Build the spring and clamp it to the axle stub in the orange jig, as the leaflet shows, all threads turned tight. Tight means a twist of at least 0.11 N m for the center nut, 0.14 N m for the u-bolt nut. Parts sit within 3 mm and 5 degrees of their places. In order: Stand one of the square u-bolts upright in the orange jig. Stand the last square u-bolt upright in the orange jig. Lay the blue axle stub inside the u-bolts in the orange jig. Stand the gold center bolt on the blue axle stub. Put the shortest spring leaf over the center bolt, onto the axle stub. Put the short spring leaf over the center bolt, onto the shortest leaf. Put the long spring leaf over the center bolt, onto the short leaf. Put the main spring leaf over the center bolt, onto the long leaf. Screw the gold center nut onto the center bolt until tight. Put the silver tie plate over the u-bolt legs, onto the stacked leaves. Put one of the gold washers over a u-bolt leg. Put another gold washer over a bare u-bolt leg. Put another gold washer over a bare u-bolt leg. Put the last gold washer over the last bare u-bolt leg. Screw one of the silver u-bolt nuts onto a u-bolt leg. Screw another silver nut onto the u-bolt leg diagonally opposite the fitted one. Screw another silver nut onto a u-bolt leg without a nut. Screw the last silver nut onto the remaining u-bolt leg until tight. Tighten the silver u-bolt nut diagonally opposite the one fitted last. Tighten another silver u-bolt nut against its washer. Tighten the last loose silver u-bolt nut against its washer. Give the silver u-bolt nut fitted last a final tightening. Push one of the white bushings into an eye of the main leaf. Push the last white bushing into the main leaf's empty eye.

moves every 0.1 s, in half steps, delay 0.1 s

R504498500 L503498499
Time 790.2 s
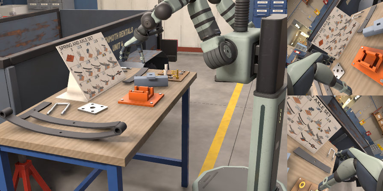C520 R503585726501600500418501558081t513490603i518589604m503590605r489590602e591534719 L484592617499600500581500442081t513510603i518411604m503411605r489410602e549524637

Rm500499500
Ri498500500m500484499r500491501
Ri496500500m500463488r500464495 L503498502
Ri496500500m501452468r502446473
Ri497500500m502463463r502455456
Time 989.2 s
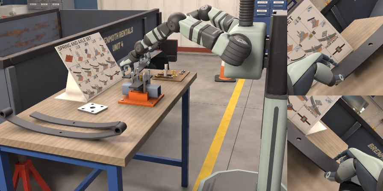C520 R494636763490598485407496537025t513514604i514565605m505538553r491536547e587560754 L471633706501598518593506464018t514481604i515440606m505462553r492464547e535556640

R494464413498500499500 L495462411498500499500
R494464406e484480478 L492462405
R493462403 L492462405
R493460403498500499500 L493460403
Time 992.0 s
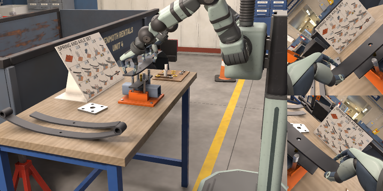C520 R503607672493598483407500537025t514514605i514565605m505538553r491536547e574533714 L479603614503599514593502464018t513481604i515440606m505462553r492464547e557521571

hold
hold
hold
R505504503498500499500 L505504503498500499500
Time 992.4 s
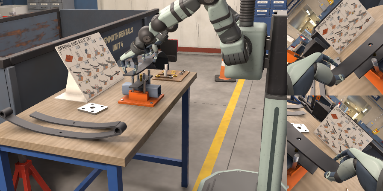C520 R503607671493598483407499537025t514514605i514565605m505538553r491536547e574533714 L479603614503599514593502464018t513481604i515440606m505462553r492464547e557521571

R507514504 L507512504
R505520503 L507518504
R503522502 L505520503
R503518499 L504518500
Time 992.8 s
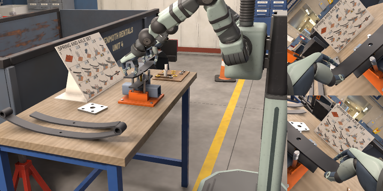C520 R503610672493598482407500537025t513514605i514565605m505538553r491536547e573534715 L480607614504599513593501464018t513481604i515440606m505462553r492464547e555521571

R504514500 L504514500
R504506500 L503506502
R503500502 L503500502
hold
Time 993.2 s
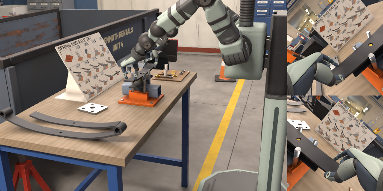C520 R503614672493598482407500537025t513514605i514565605m505538553r491536547e572536715 L480610614504599514593501464018t513481604i515440606m505462553r492464547e553522571

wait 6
R505496503 L505494503
R504496505 L506494506
hold
hold
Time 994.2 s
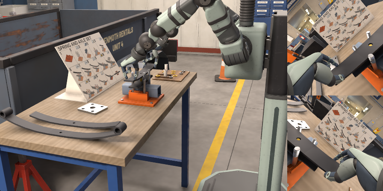C520 R503614672493598482407500537025t514514605i514565605m505538553r491536547e572536715 L480610615504599514593501464018t513481604i515440606m505462553r492464547e553522572

hold
R503506502 L503506502
R503516502t504527492i501475493 L502514504
R503524502 L502522504
R503526502 L502526504
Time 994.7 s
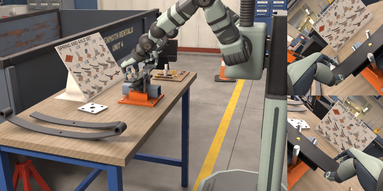C520 R503616673493598482407500537025t514514605i513565605m505538553r491536547e571537715 L480612615504599514593501464018t513481604i515440606m505462553r492464547e552523572

R503522502 L503522502
R504524505 L506524502
R500514504 L501514503
L505502503
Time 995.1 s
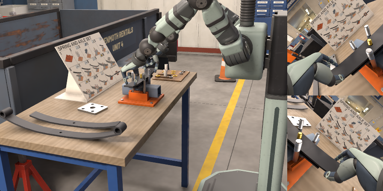C520 R504620672493598482407500536025t515514604i511565605m505538553r491536547e570539715 L480616615504599513593502464017t513481604i514440606m505462553r492464547e549525572

R505494503
hold
hold
Rt502527493
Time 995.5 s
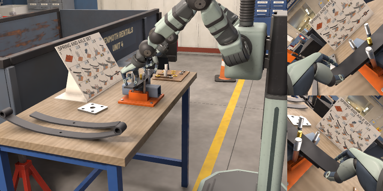C520 R503621672493598482407500536025t515514604i511564605m505538553r491536547e569540715 L479618615504599514593502464017t513481604i514440606m505462553r492464547e549525572

hold
hold
R503498502t501514498i502487498 L505498503t501480494i501521493m500500501
Rt501500500i500500501 Lt501493498i500507498m500501504r500501503
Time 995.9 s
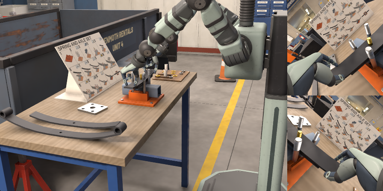C520 R503621672493598482407500537025t514514604i511564605m505538553r491536547e569540715 L479618615504599514593502464018t513481604i514440606m505462553r492464547e549525572

Rt500499500i500501500 Lt500509500i499491500m500502507r500502507
Lt500515500i499486500m500500506r500501506
Ri500500499 Lt500517500i499483500m500500505r500501505
Rt500499500i500501500 Lt500510500i499491500m500500504r500500503
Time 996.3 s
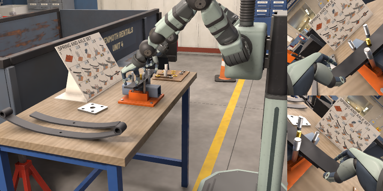C520 R503621673493598482407500537028t515511605i511566605m505538553r491536547e569540715 L480618615504599514593502464030t512490604i513431606m505463559r492466553e548525572

Rt500496500i500505500
Rt499491499i501509500m500499504r500499504 Li500501500
Rt499492500m500498506r500498505
Rt499495500i501504500m500499507r500498506 Lt500499500
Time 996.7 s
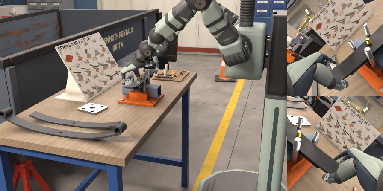C520 R503621673493598482407500537036t514506604i512573605m505537555r491535549e569540715 L480618615504599514593501464040t512497604i512425606m505464563r492466556e548525572

Rt499499500m500500505r500499504
Rm500501504r500500503
R503490502r500500502 L502490501
R503478502 L502478501
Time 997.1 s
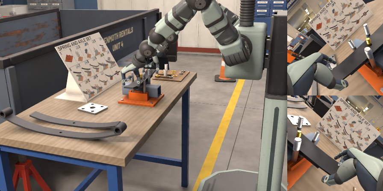C520 R503621673493598482407500537040t513503604i512575605m505537561r491534554e569540715 L480618615504599514593501464039t512496604i512426606m505464563r492466556e548525572

R504462500m500500501 L504462500
R503448499 L504448500
R503448499e514484504 L503448499e522486495
R502460501 L502460501
